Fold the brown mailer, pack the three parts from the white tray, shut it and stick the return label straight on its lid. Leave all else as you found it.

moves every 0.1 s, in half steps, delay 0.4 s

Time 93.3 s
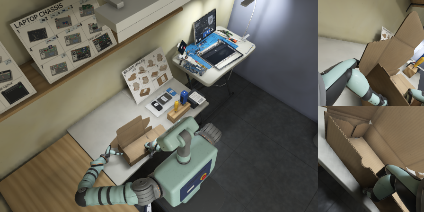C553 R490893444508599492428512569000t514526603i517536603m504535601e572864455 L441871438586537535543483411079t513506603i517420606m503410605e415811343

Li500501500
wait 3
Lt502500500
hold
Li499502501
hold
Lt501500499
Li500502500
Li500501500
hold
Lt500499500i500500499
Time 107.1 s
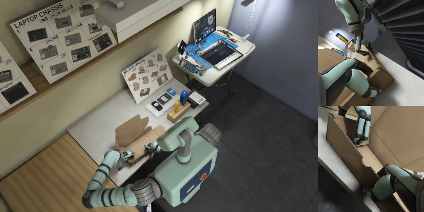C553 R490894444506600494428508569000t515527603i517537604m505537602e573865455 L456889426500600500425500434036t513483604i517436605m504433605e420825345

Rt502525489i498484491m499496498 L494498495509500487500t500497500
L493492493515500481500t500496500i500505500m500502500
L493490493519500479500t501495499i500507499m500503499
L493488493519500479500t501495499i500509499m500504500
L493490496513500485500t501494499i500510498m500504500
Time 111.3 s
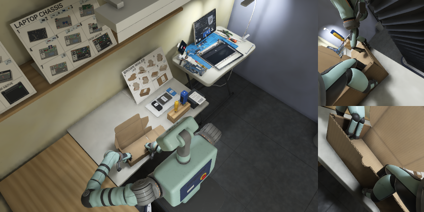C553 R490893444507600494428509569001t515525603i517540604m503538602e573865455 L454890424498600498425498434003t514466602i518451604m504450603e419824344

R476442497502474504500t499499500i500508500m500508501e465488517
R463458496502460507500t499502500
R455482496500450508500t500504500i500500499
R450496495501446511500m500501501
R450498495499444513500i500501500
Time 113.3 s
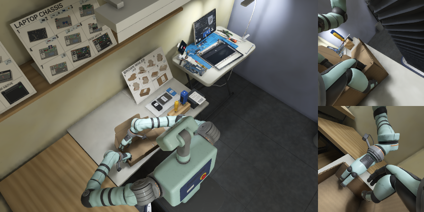C553 R450872440487598489424483438025t513521604i518558605m503558606e543842475 L454890424498600498425498434003t513466602i517451605m504450603e419824344

R500504497 Lt503478489i500514495m500506498
R496510496 Lt502483493i501510497m500504499
R494512495 Lt502486495i501508498m500503499
R497512494 Lt501488496i500506498m500502499
R500512497 Lt501490496i500505498
R501510499 Lt501491497i500504499m500501500
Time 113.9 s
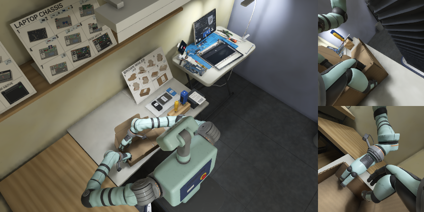C553 R450873439486598489424482438025t513521604i518558605m503558606e543842474 L454890424498600498425498434004t513467603i517451605m503450603e419824344

R501508499 Lt501492497i500503499
R501506499 Lt501493497
R503508500
R503512503
R503516503m501502501
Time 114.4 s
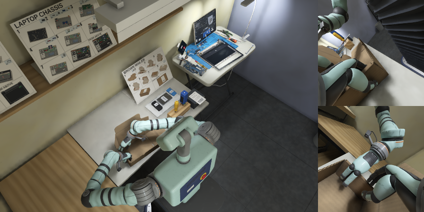C553 R449877438486598489424482438025t513521604i518558605m503558605e543844473 L453890424498600498425497434005t513467603i518450605m503449604e419824344

R503520500 L501502499
R503522500 L501504499
R504524501m500503503 L501504499t501494498
R504530501m500503504 L501506499
R504532501503500494500 L501508499
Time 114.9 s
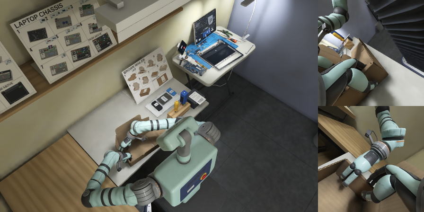C553 R449877438485598488424481438024t513521604i518559605m503557603e543844472 L453890424498600498425497434006t513467603i518450605m503449604e419824344

Rm500504505
Ri501499501 L500504500
hold
Rm501505506
R504534501
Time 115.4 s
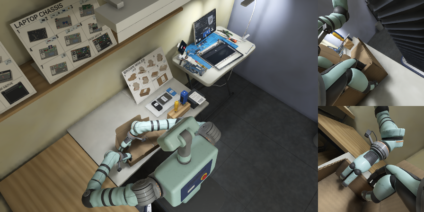C553 R449878438484598488424480438024t513521604i517559605m503557603e543845472 L454891424498600498425497434006t513467603i518450605m503449604e419824344

R504532501i500498500m500506505 Lt501491497i499504499m501502499
R504528501 Lt502486495i499508498m501504498
R504520501m500506505 Lt502485494i499509497
R504514501m500507506 L500500500t502485494m500505498
R503508500 L499498499
R494508492m500507505 L492498490
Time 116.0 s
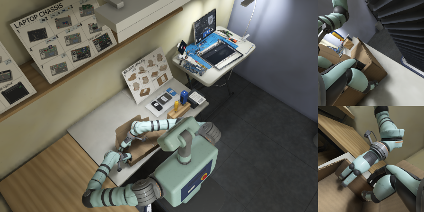C553 R449877438484598488424479438024t513521604i518559606m504557604e543845472 L454891424498600498425497434005t513467603i518450605m504449604e419824344

R484510482m500507504 L484498482500498500500
R478512474i500501500 L476500473
R473512467503498497500m500504502 L469500466
R469510463m500502501 L464500462499498501500
R466510460501498496500m500501500 L463500461
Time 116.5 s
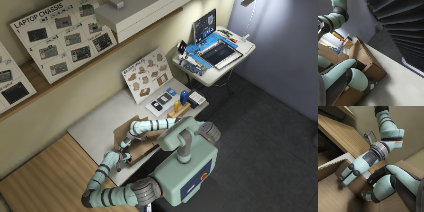C553 R447877437485598488424481438025t513521604i518557605m504560608e541844471 L452891422498600498425497434005t513467603i518449605m504448604e419823342

R466510460500498497500m500500499 L463500461499498501500
R467508462501498499500m500499500 L463500461t504484493
R469508463501498499500m500498500 L466500463499498501500
R470508467501498499500m501498500 L469500466
R476508473m501498500 L472500472499498501500
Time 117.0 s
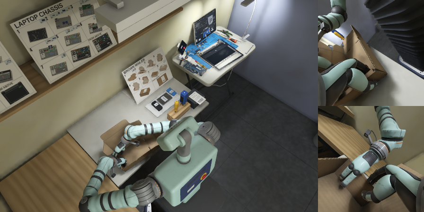C553 R438877427486598488425482437027t513521604i518558606m503562607e531842464 L443891413498600498426497433006t512467603i518450605m504447604e419820333

R482506478501498499500m501498500 L476500476e499486486
R491506486 L485500487499498501500
Rm501497500 Lt505484493m500508497
L497500497
Ri500502500m501497499
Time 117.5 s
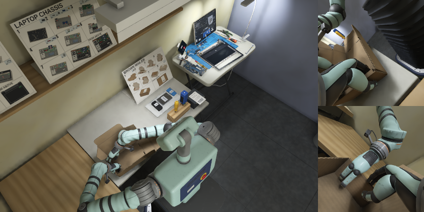C553 R430877419486598488426482436026t513521604i518557605m503561606e523839457 L436891405498600499427498432006t512467603i518450605m504447604e419816326

R504506501m500496499
R507506504 L499500499
R512506505m500495499 L500500500
R513506506
R513506509i500502501 L501498501
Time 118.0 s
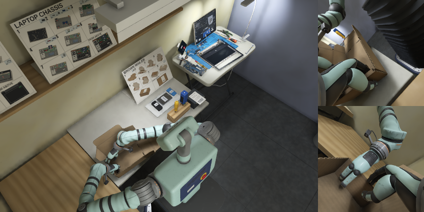C553 R430877418486598488426481436026t513521604i518557605m504560606e523839457 L435891404498600498427498432006t512467603i518450605m504447604e419816325

R515508511m501495500 L501498501
R515508508i500503501 L503500500
R509508505m500495500
L500498500
Ri500503501 Lt506486493m500508496
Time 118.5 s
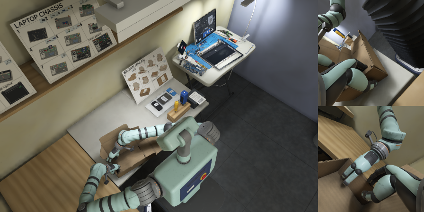C553 R432877420486598488426481435024t513521604i518557605m504559605e525840459 L436891404498600498427497432005t512466603i518450605m504447604e419816326

hold
R506506503m500497500 Lt504489496i500506498m500507497
R514490505 Lt501496499i500502499m500502499
R524474509500502497500i501503500 Lt500501500i500499500m500499500
R543466515493510502500i500500499m500501500 Lt500501500i500499500m500498500
R560470523486520506500i500498499m500503500 L503492500t500502500i500498500m500498500
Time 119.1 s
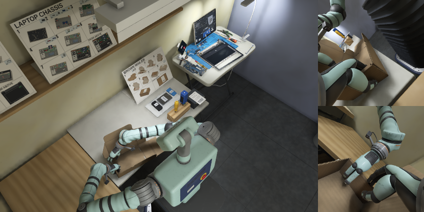C553 R433877420486598488426481435025t513521604i517558606m504558605e526840460 L436891405498600498427497432005t513466602i518450605m504447604e419816326

R572480531482528508500 L506466500t500502500i500498500m500498500
R577492535478532509500e602556512 L506436500t500508501i500494500m500495501
R577498535476534511500 L506422500500496500500t500511501i500492500m500493501
R577498535475534510500 L508424500499488499500t501510501m500495501
R577498535475534510500 L514444499497470500500t501507501m500499500
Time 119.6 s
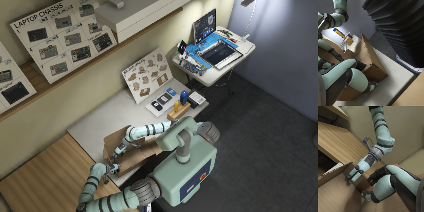C553 R445871426481596482418474448025t513521604i518559605m504557605e541846468 L436888405498600498427497432011t512469603i518447605m504444604e418814325

R577500535476534511500 L521466500497454500500
R578500533476534511500 L527482503497448500500
R578500533476534511500e608528444 L528492502496446499500t500501500
R577500535476536511500 L528494502496444499500
R577500535476536511500 L528496502497446500500
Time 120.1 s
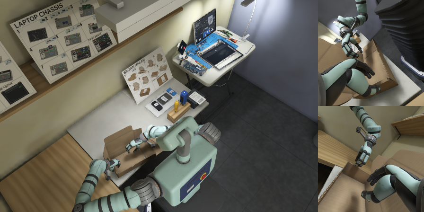C553 R465870435463588470411458485025t513521604i518558605m504558605e572859465 L438872405498600496444495417029t513481604i518439605m504439605e418802320

R574500535476534511500 L527496500497446500500
R570502537476534508500 L526496502497444500500
R556504540472532504500 L524494503497444500500
R537508545469530501500 L526496502496444502500
R519510550466526499500 L528498502496446502500
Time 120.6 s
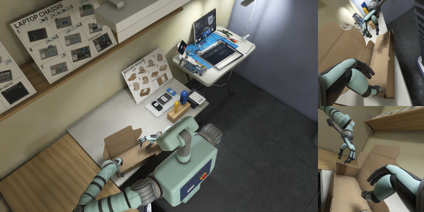C553 R485870445445576466417450524025t513521604i518558605m504558605e600863449 L446871405501600492492492401030t513482604i518439605m504439605e418805319

R508512553464524497500 L527504503497448500500
R504512555464524497500 L527522506497460500500
R504512555464524495500 L527536509497474500500
R504510552464522495500 L517524505
R504510552464522495500 L507508498
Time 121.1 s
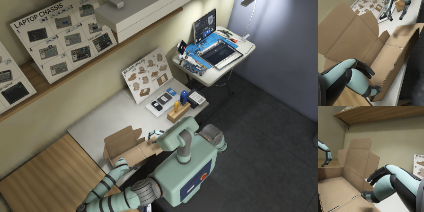C553 R493872458435565461428463559025t513521604i518558605m504558605e608863441 L453871406505599491543489410030t513482604i518439605m504439605e419817327

R504512552464522495500e474510495 L503500497
R502510548469522496500e476510497
R501504528480514498500e486504501
hold
R503498500
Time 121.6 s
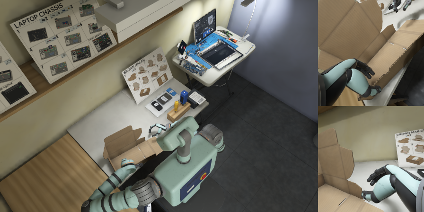C553 R494875473429553454441492581025t513521604i518558605m504558605e603865441 L456876407506599490553488416030t513482604i518439605m504439605e421825331

hold
hold
hold
hold
L500498497
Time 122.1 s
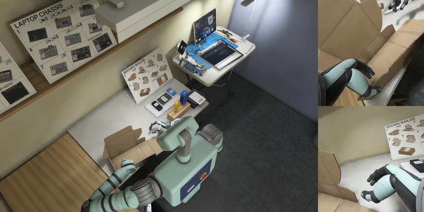C553 R494876477427550453446500584025t513521604i518558605m504558605e602865441 L456876407506599490553488416030t513482604i518439605m504439605e421825331

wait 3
L500518500500496500500t500495500i500505500m500504500
L497538503
L500546503500498500500i500505500m500504500
L501546499t500496500i500505500m500504500
L501546499t500496500i500505500m500504500
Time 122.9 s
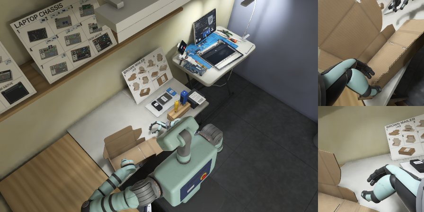C553 R494876477427550453446500584025t513521604i518558605m504558605e602865441 L456878407507599490554488416028t513481604i518440605m504440605e422826331

L501542499i500505500m500504500
L501524499t500496500i500505500m500504500
L501506499t500496500i500506500m500504500
L501498499t500496500i500506500m500504500
R496502499 Lt500496500i500506500m500504500
